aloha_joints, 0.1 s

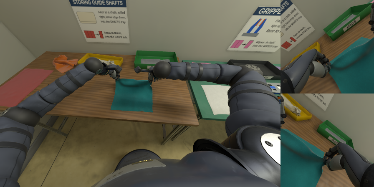R joints 78 52 -84 124 39 -86 90, 530 -197 929, 11 4 -99, 95 -29 10, 0, tips 17 44 122, 21 57 126, 4 53 124, -13 51 122, -28 52 109. L joints 68 26 -68 96 46 -68 43, 607 9 929, 6 -10 -99, -91 40 -10, 0, tips 16 -45 122, 21 -58 125, 4 -55 124, -13 -52 122, -28 -54 110. Torso joints 653. Base. Head -15 52. Camera 124 -20 1358, 59 -16 -79, -26 -97 0
[1.186, 0.445, -1.186, 1.672, 0.799, -1.192, 0.759, 0.00, 0.016, -0.045, 0.122, 0.021, -0.058, 0.125, 0.004, -0.055, 0.124, -0.013, -0.052, 0.122, -0.028, -0.054, 0.110, 1.359, 0.914, -1.471, 2.158, 0.682, -1.499, 1.573, 0.00, 0.017, 0.044, 0.122, 0.021, 0.057, 0.126, 0.004, 0.053, 0.124, -0.013, 0.051, 0.122, -0.028, 0.052, 0.109, 0.653, 0.000, 0.000, 0.000, -0.261, 0.908]

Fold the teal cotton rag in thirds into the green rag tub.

[1.225, 0.469, -1.155, 1.741, 0.806, -1.252, 0.793, 0.00, 0.017, -0.054, 0.118, 0.020, -0.049, 0.122, 0.004, -0.052, 0.123, -0.013, -0.052, 0.122, -0.028, -0.054, 0.110, 1.431, 0.911, -1.450, 2.192, 0.726, -1.546, 1.549, 0.00, 0.017, 0.055, 0.118, 0.020, 0.046, 0.122, 0.005, 0.052, 0.124, -0.013, 0.052, 0.122, -0.028, 0.052, 0.109, 0.654, 0.000, 0.000, 0.000, -0.262, 0.906]
